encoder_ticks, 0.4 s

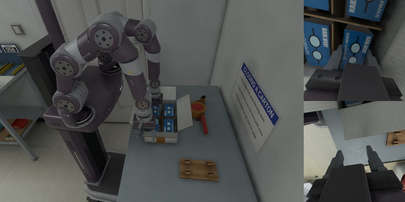R joints -10 17 29 123 -1 12 -86, 328 -141 192, -1 0 -100, 99 12 -1, 62. L joints -6 21 65 94 23 0 -100, 314 159 68, 0 0 -100, -99 -12 0, 57. Torso joints 795. Base. Camera 480 -647 868, -17 73 -66, 98 19 -4
1932,2241,2379,3443,2037,2181,1071,62,1974,2291,2782,3114,2315,2054,909,57,795,0,0,2048

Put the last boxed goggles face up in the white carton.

1932,2241,2379,3443,2037,2181,1071,62,1974,2287,2785,3116,2314,2054,909,72,795,0,0,2048
